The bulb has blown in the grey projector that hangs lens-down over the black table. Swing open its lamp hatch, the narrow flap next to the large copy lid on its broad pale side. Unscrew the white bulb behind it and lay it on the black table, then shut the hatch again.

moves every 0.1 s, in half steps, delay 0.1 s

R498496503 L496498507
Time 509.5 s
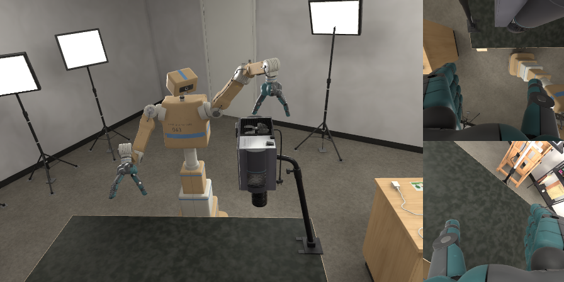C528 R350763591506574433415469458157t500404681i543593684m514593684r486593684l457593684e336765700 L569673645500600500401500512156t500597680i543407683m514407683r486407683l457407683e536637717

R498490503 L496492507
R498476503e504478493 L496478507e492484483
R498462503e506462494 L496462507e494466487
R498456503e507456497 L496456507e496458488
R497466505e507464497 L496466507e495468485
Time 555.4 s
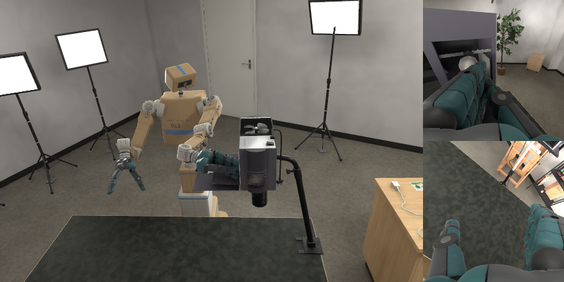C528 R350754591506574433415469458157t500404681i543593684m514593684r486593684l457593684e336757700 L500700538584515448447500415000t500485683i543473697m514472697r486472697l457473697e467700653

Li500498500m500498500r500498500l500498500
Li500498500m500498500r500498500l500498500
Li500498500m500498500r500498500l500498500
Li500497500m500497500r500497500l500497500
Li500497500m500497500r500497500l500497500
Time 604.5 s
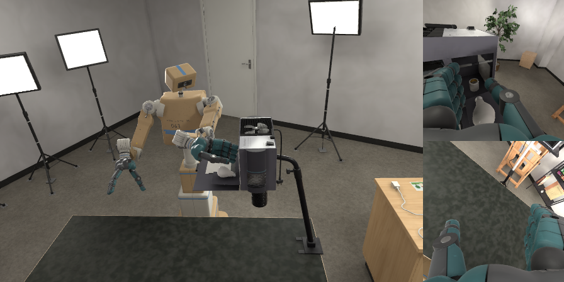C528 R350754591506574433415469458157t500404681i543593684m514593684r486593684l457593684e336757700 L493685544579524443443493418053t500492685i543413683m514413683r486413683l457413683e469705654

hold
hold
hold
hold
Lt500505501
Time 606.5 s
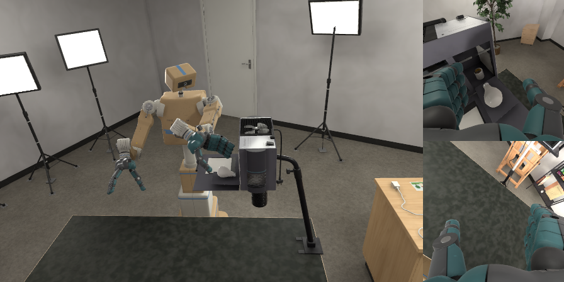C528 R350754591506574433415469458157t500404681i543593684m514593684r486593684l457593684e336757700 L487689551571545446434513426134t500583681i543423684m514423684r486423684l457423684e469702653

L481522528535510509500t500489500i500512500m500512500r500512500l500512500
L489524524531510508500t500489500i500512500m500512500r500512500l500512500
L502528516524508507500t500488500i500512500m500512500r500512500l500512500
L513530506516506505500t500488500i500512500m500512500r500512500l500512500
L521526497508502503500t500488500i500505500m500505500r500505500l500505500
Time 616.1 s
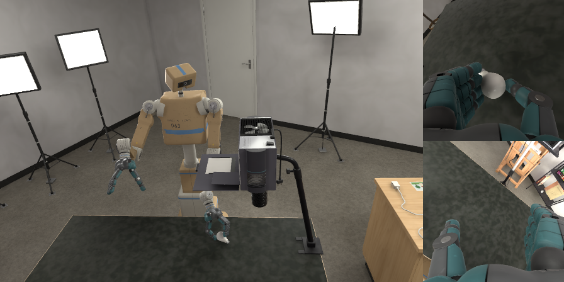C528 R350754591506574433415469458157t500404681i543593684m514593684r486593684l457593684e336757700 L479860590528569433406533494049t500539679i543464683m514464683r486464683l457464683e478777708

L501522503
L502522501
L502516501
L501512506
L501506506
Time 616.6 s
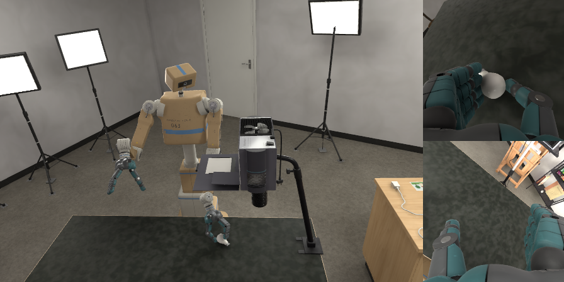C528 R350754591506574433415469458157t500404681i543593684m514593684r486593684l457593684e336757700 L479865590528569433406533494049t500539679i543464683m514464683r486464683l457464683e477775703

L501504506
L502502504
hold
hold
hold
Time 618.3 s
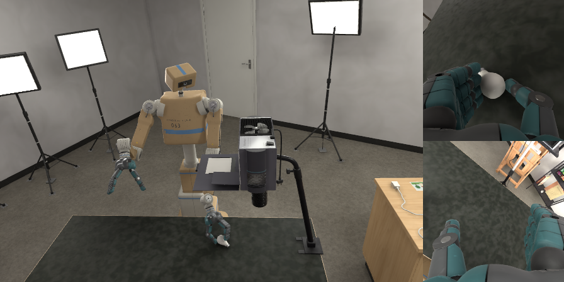C528 R350754591506574433415469458157t500404681i543593684m514593684r486593684l457593684e336757700 L479868590528569433406533494053t500539679i543461683m514461683r486461683l457461683e477773700

Lt500520501i500487500m500484500r500484500l500487500
L501498506t500530500i500483500m500480500r500480500l500483500
Lt500538499i500482500m500481500r500481500l500482500
Lt500544496i500482500m500482500r500482500l500482500
Lt500546494i500482500m500482500r500482500l500482500
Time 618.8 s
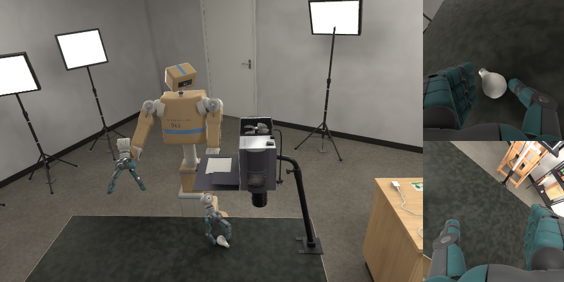C528 R350754591506573432415469458157t500404681i543593684m514593684r486593684l457593684e336757700 L479867590527569433405532494083t500552680i543443684m514443684r486443684l457443684e477773700

Lt500553489i500482500m500482500r500482500l500482500
Lt500548488i500483500m500483500r500483500l500483500
Lt500544486i500481500m500481500r500481500l500481500
Lt500528490i500489501m500489501r500489501l500489501
L502520523t500514494i500494500m500494500r500494500l500494500
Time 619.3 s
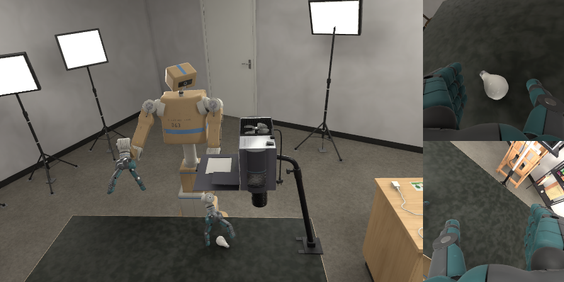C528 R350754591506573432415469458157t500404681i543593684m514593684r486593684l457593684e336756699 L479865588524569431404527493156t500597677i543416684m514416684r486416684l457416684e478773700

Lt500504498i500496499m500496499r500496499l500496499
Lt500498502
Lt500495503
Lt500493505
Lt500491505i500499500m500499500r500499500l500499500
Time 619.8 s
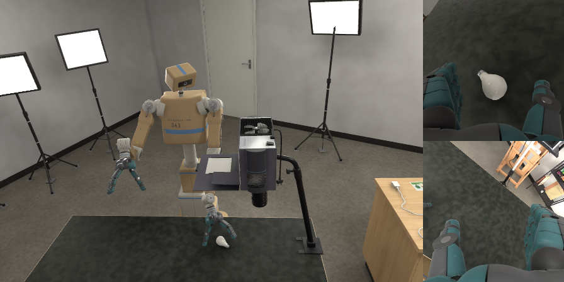C528 R350754591506574432415469458157t500404681i543593684m514593684r486593684l457593684e336757700 L478866588523569432403525494156t500608674i543407683m514407683r486407683l457407683e478773700

L508508524t500490506
L508502527t500489506
L508490532t500488506
L506474535t500488506
L500450536t500489505
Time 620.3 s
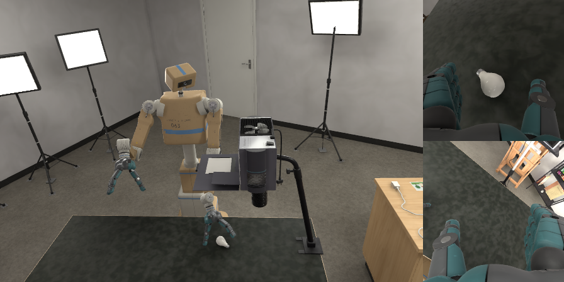C528 R349755591506574433415469458157t500404681i543593684m514593684r486593684l457593684e336757700 L477865590524570433404527494156t500601678i543406683m514406683r486406683l457406683e478775704

R503494507 L490424537t500496502
L491434532t500501499
L495468516t500503498
Lt500503498
L503498499
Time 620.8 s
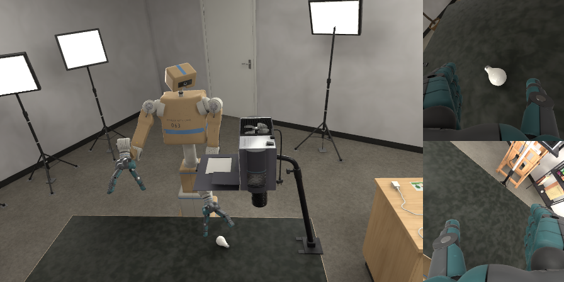C528 R350754592506573432415469458157t500404681i543593684m514593684r486593684l457593684e336757700 L476853598527569433405532495156t500594681i543406683m514406683r486406683l457406683e475781719

hold
Lt500501500
Lt500501500
hold
L497496501
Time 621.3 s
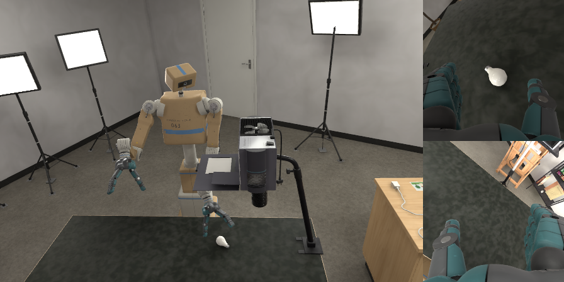C528 R350754591506574432415469458157t500404681i543593684m514593684r486593684l457593684e336757700 L476853598528569433406533494156t500596680i543406683m514406683r486406683l457406683e475781719

hold
hold
hold
hold
L477466480502502497500
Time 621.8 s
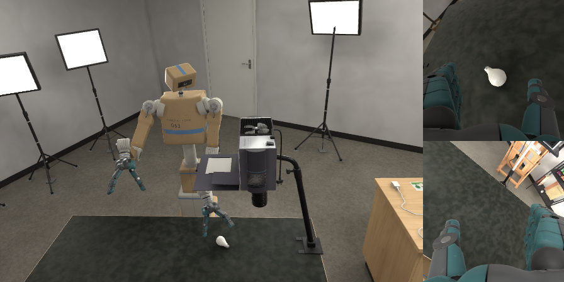C528 R350754591506574433415469458157t500404681i543593684m514593684r486593684l457593684e336757700 L475853597528569433406533494156t500597680i543406683m514406683r486406683l457406683e475781719

L452436456504506493500
L442418443504508493500
L448422444507508493500
L454418443507508493500
L457416445507508493500
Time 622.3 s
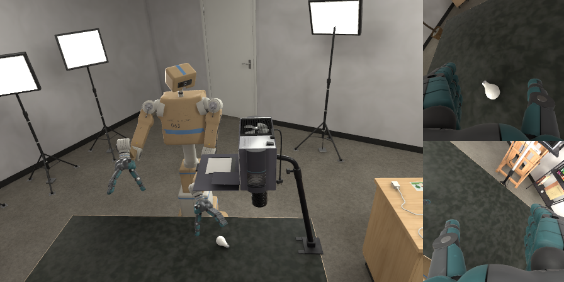C528 R349755591506574433415469458157t500404681i543593684m514593684r486593684l457593684e336757700 L463836585528570435408539502156t500597680i543406683m514406683r486406683l457406683e469776709

L460416447506508492500
L459414449507508493500
L457414452506510494500
L456412454506510494500
L455412459506510494500
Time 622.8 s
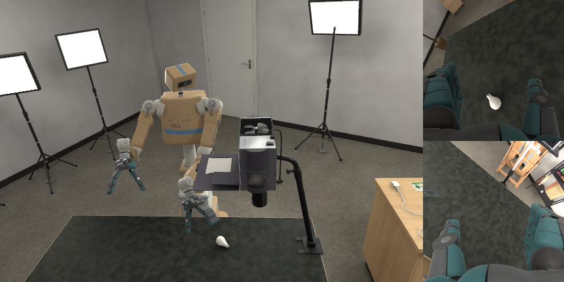C528 R349754591506574432415469458157t500404681i543593684m514593684r486593684l457593684e336757700 L451814570528572437411545512156t500597680i543406683m514406683r486406683l457406683e463764691

L456410461505512496500
L454410467505512496500
L451408472504512498500
L449408476504512498500
L451408480505512496500
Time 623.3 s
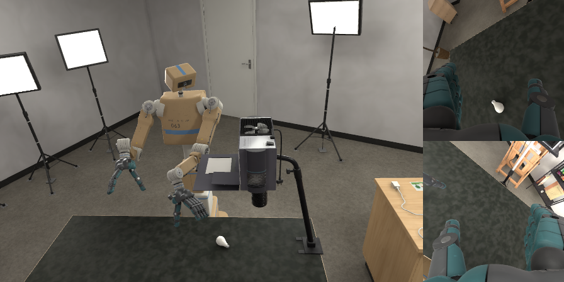C528 R350754591506573432415469458157t500404681i543593684m514593684r486593684l457593684e336757700 L437790559525574438415548523156t500597680i543406683m514406683r486406683l457406683e457749678

L451404484503512495500
L450404489503512495500
L453404495503512495500
L456400497502512494500
L461400501501512491500
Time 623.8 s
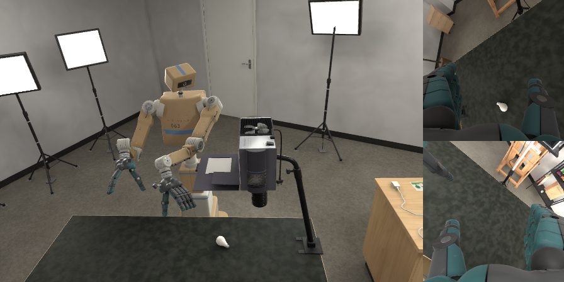C528 R349754591506573432415469458157t500404681i543593684m514593684r486593684l457593684e336757700 L422765555522575438421551534156t500597680i543406683m514406683r486406683l457406683e450731669

L466398504501510488500
L474396507498510484500
L482392510497508483500
L495392511496506481500
L509392511495502478500
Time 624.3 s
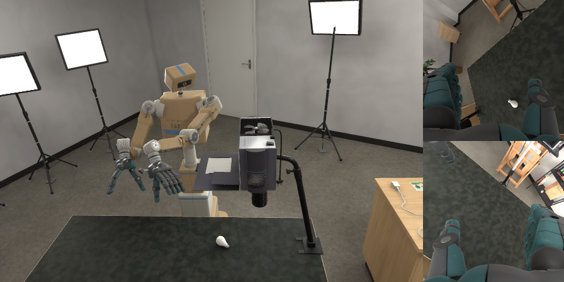C528 R349754591506574432415469458157t500404681i543593684m514593684r486593684l457593684e336757700 L414737555527571435432562540156t500597680i543406683m514406683r486406683l457406683e443713665

L528396509494498477500
L541400508492496476500
L555408508490492475500
L564412509490490475500
L569418507490488475500
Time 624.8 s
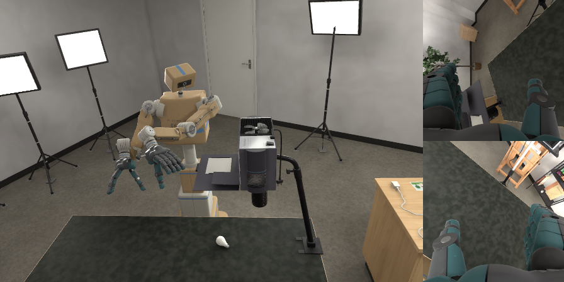C528 R349754591506574433415469458157t500404681i543593684m514593684r486593684l457593684e336757700 L423710555544558432447578533156t500597680i543406683m514406683r486406683l457406683e441700664

L575422509490486475500
L582430511492484473500
L584434510492484473500
L588440512490482475500
L592444513490482475500
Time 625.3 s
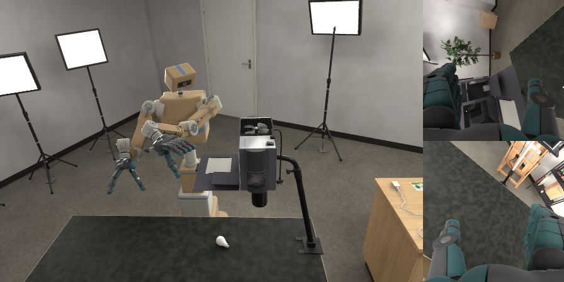C528 R350754591506574433415469458157t500404681i543593684m514593684r486593684l457593684e336757700 L443690556565540436464591521156t500597680i543406683m514406683r486406683l457406683e444697662

L595450512491484470500
L593460511492486468500
L582498506494488477500
L564532504494490487500
L538532504
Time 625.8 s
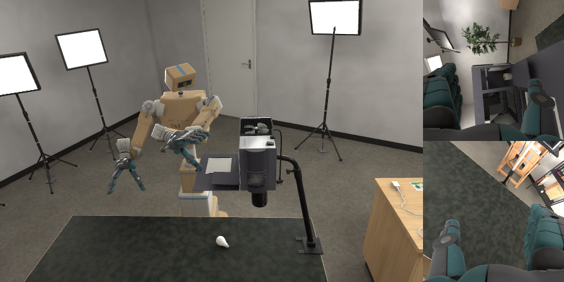C528 R350754591506574433415469458157t500404681i543593684m514593684r486593684l457593684e336757700 L467683557580519443484598511156t500597680i543406683m514406683r486406683l457406683e452706659

hold
L503498507
L503498507500498500500
hold
hold
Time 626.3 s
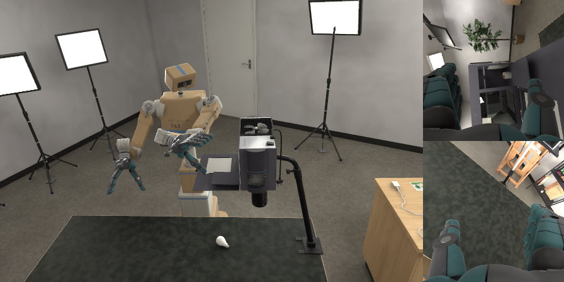C528 R349754591506574432415469458157t500404681i543593684m514593684r486593684l457593684e336757700 L469686557582517445486599509156t500597680i543406683m514406683r486406683l457406683e454710659

L518518502
L531536501
L533538500500498500500
L529526503
L527514503
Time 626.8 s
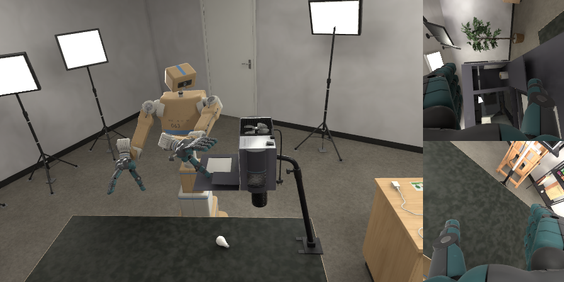C528 R350754591506574433415469458157t500404681i543593684m514593684r486593684l457593684e336757700 L475693556582517446485598509156t500597680i543406683m514406683r486406683l457406683e456715659

L524502504
L517482504
L512468503500498500500
L514454504
L518448505500496500500
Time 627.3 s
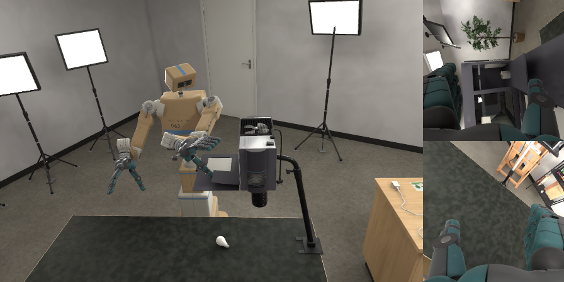C528 R349754591506574432415469458157t500404681i543593684m514593684r486593684l457593684e336757700 L478690556583517446485598509156t500597680i543406683m514406683r486406683l457406683e459716659

L527442503498496499500
L534436503498496496500
L544438503496496495500t500499501
L554440502496496495500
L558448500498496496500
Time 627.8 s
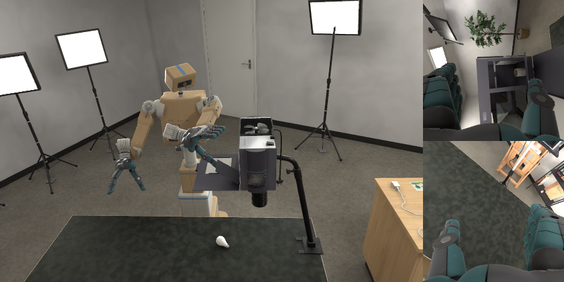C528 R350754591506573432415469458157t500404681i543593684m514593684r486593684l457593684e336757700 L487675555585515450487599507156t500597680i543406683m514406683r486406683l457406683e462705655

L559454501498498496500t500498501
L561460502498498496500
L562468500498498496500
L560474499
L555480500t500499500
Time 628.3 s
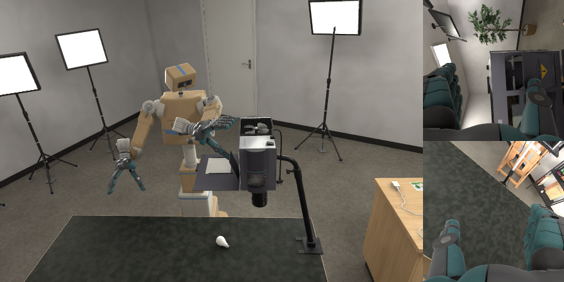C528 R350754591506574433415469458157t500404681i543593684m514593684r486593684l457593684e336757700 L502664553587511452490599505156t500596681i543406683m514406683r486406683l457406683e470699653

L542488501498500499500
L529492503
L519496503
L513496506t500501499
L507496507
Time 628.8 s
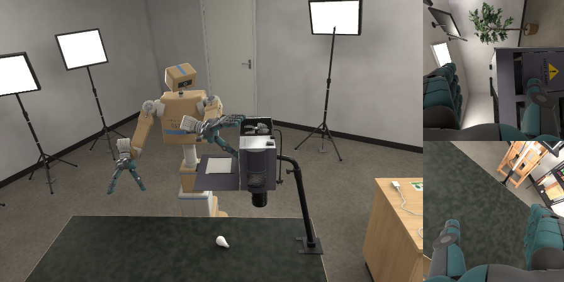C528 R350754591506574433415469458157t500404681i543593684m514593684r486593684l457593684e336757700 L511662552587511452490599505156t500595681i543406683m514406683r486406683l457406683e476699652

Lt500501499
Lt500501500
Lt500501500
L506498506
L507498504
L509498504
hold
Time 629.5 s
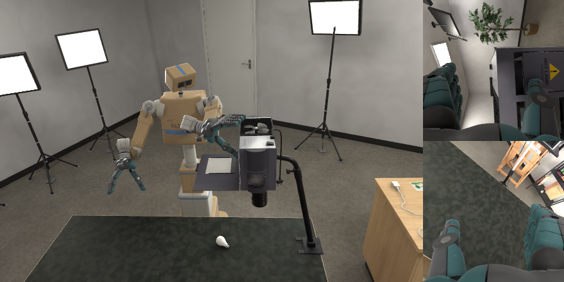C528 R350754591506574433415469458157t500404681i543593684m514593684r486593684l457593684e336757700 L511662552587511452490599505156t500597680i543406683m514406683r486406683l457406683e477699652

hold
Lt500499501
hold
L501500506t500498501
L472504506499504497500
L441510506498510496500t500498501
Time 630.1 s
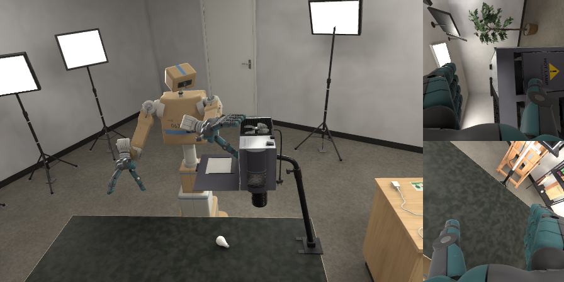C528 R350754591506574433415469458157t500404681i543593684m514593684r486593684l457593684e336757700 L511662552587511451490599505156t500597680i543406683m514406683r486406683l457406683e477698652

L419514506496512495500
L413518505496512495500t500500499
L411526501496516495500
L410534498496518495500
L415538499496518495500
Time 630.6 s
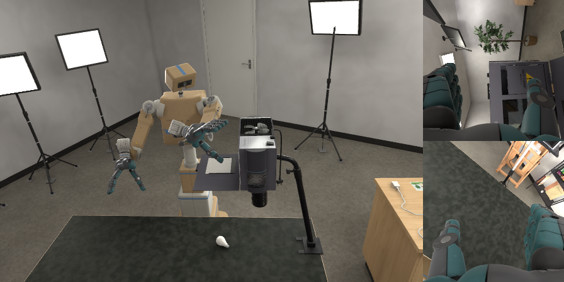C528 R349754591506574433415469458157t500404681i543593684m514593684r486593684l457593684e336757700 L487668552580506440495600503156t500595681i543406683m514406683r486406683l457406683e467708655

L416536497496518495500t500501500
L414538496496518495500
L413538498496518495500
L413538498496520495500
L417538498495520497500
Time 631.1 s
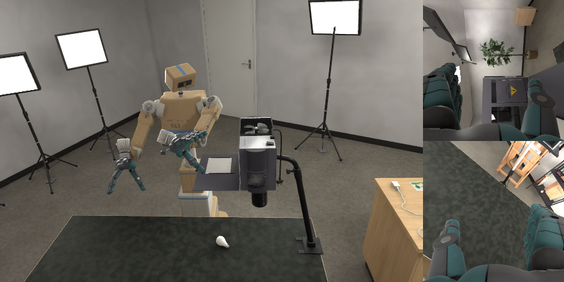C528 R349754591506574433415469458157t500404681i543593684m514593684r486593684l457593684e336757700 L462679550569500427500600500156t500597680i543406683m514406683r486406683l457406683e455718661

L426544499493518496500
L441550499493516496500
L461558501494514494500
L479560503493512496500
L493560503493508496500
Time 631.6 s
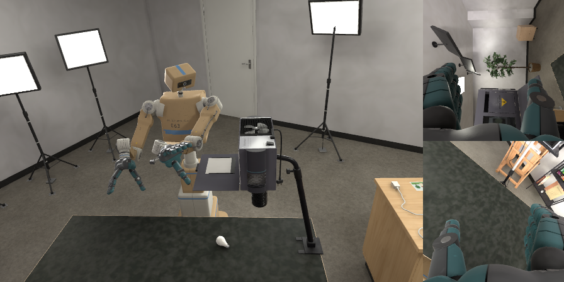C528 R349754591506574433415469458157t500404681i543593684m514593684r486593684l457593684e336757700 L445693548557493418504600494156t500596680i543406683m514406683r486406683l457406683e448728668

L502556504493504496500
L517552504493498496500
L524542504493496496500
L517524504
hold
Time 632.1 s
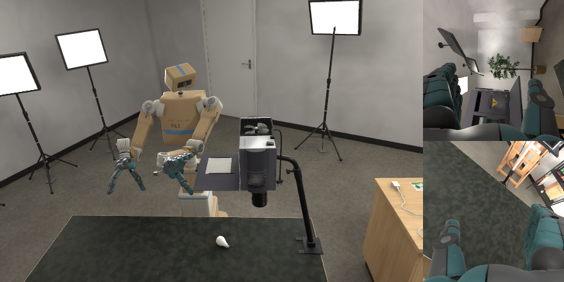C528 R350754591506574433415469458157t500404681i543593684m514593684r486593684l457593684e336757700 L446708548556486419508599488156t500596680i543406683m514406683r486406683l457406683e449738673

L504494505
hold
hold
hold
L507496504
hold
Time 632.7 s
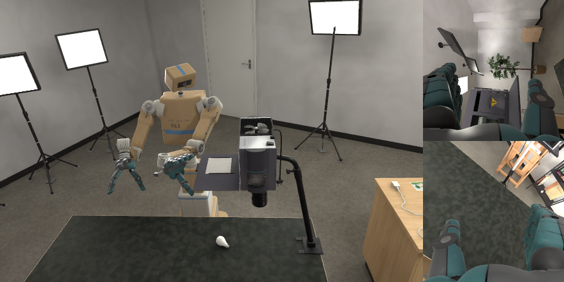C528 R349754591506574433415469458157t500404681i543593684m514593684r486593684l457593684e336757700 L447708548556486419508599488156t500596680i543406683m514406683r486406683l457406683e450738673

L507496504
hold
hold
hold
L519498503500496500500
L537496503500492500500
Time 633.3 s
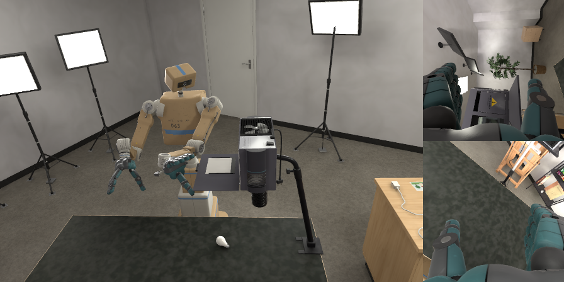C528 R350754591506574433415469458157t500404681i543593684m514593684r486593684l457593684e336757700 L447708548556486419508599488156t500596680i543406683m514406683r486406683l457406683e450739673

L540488500500490500500
L533478500500492500500
L521458504500494500500
L510440507502494501500
L506418509500494500500
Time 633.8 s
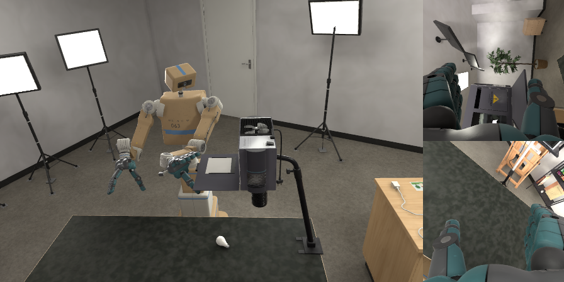C528 R350754591506574433415469458157t500404681i543593684m514593684r486593684l457593684e336757700 L455704547562486423509599489156t500597680i543406683m514406683r486406683l457406683e453736670

L512412508502494501500
L522404507502492504500
L534398506504490505500
L544400505506490506500t500498501
L555404508504492505500
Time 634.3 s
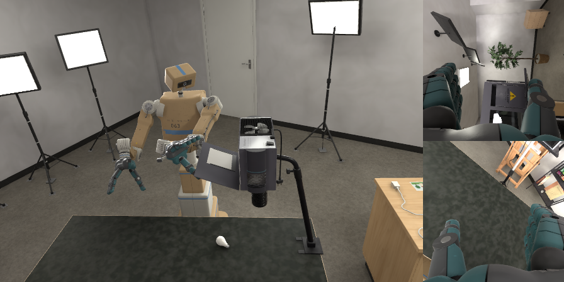C528 R350754591506573432415469458157t500404681i543593684m514593684r486593684l457593684e336757700 L459681548568489428507599492156t500598680i543406683m514406683r486406683l457406683e453721663

L564410509504492505500
L572416507505492503500
L581422508505492503500t500497501
L588434505504492505500
L592442503504494505500
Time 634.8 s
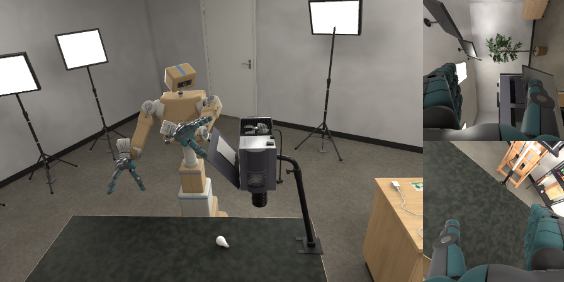C528 R350754591506573432415469458157t500404681i543593684m514593684r486593684l457593684e336757700 L476658548574496433503600497156t500597680i543406683m514406683r486406683l457406683e461705656

L592454503504496505500t500498501
L582466504
L572474504
L559484501
L550488500t500499501
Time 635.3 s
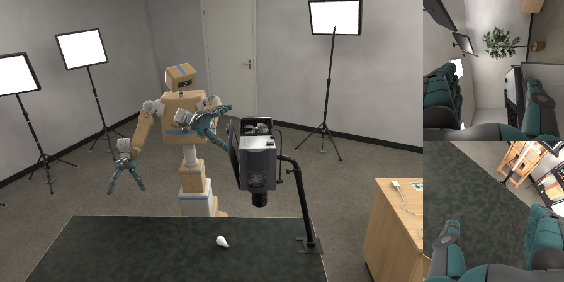C528 R350754591506574432415469458157t500404681i543593684m514593684r486593684l457593684e336757700 L498647548576500435499600500156t500596680i543406683m514406683r486406683l457406683e473697652

L539494502
L529496503t500500501
L518498502t500501499
L512498503
L512498503
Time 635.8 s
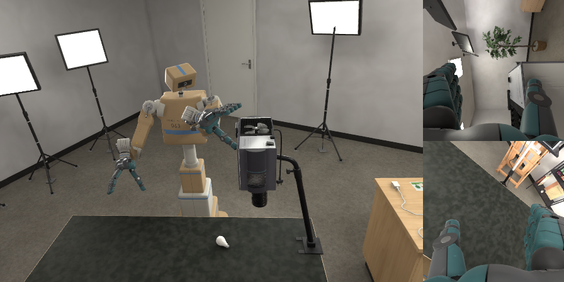C528 R349754591506574433415469458157t500404681i543593684m514593684r486593684l457593684e336757700 L507645547576500435499600500156t500596681i543406683m514406683r486406683l457406683e479697651

hold
hold
hold
L480504513503500499500t500499501
L449512524503502502500
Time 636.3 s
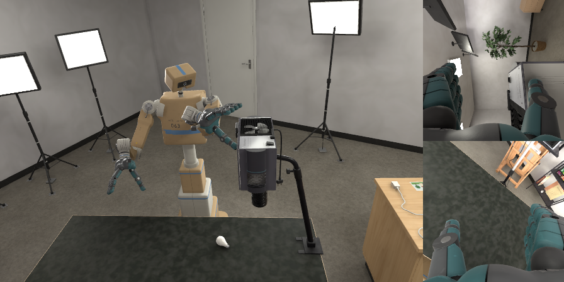C528 R349754591506574433415469458157t500404681i543593684m514593684r486593684l457593684e336757700 L507645547576501435499600500156t500597680i543406683m514406683r486406683l457406683e479696651

L432528537502504511500
L438544547501504520500
L445558555501504524500
L453568557500504529500
L459574559501504532500
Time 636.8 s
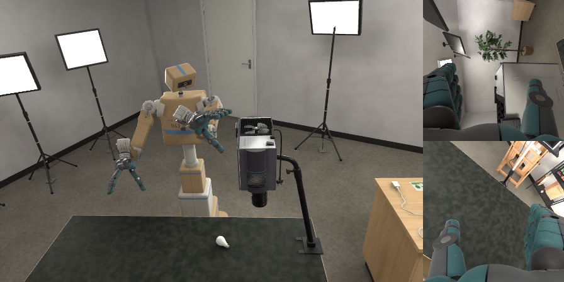C528 R349754591506574433415469458157t500404681i543593684m514593684r486593684l457593684e336757700 L492656556572512432486599502156t500597680i543406683m514406683r486406683l457406683e472706653

L461574558502504533500
L459574559502504533500
L461568556502502530500
L476542537501500520500
hold
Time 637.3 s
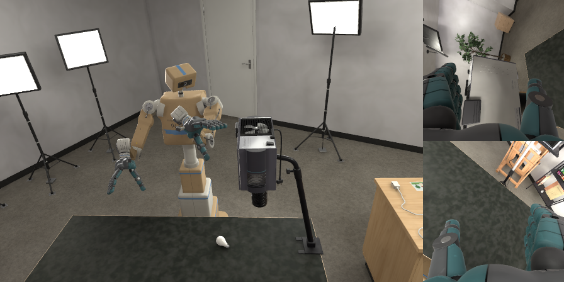C528 R350754591506574433415469458157t500404681i543593684m514593684r486593684l457593684e336757700 L480676571562531428458591503156t500596681i543406683m514406683r486406683l457406683e467722658

hold
hold
hold
hold
hold
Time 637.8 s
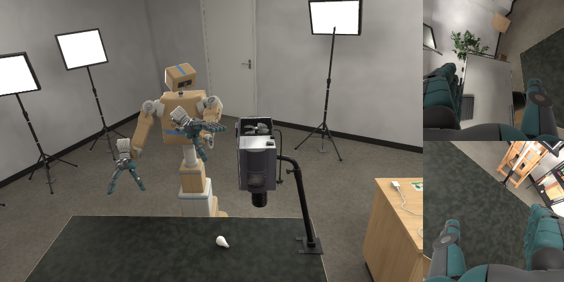C528 R350754591506574433415469458157t500404681i543593684m514593684r486593684l457593684e336757700 L479678572562534429455589504156t500596681i543406683m514406683r486406683l457406683e466723659

hold
hold
hold
hold
hold
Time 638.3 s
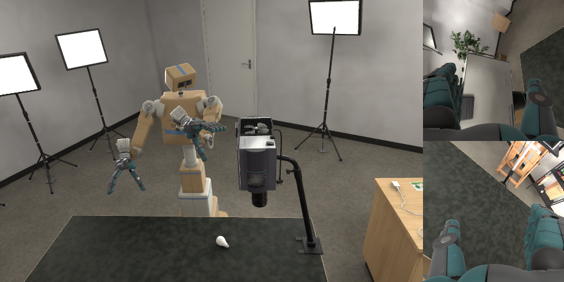C528 R350754591506574433415469458157t500404681i543593684m514593684r486593684l457593684e336757700 L479678572562534429455589504156t500596681i543406683m514406683r486406683l457406683e466722659

hold
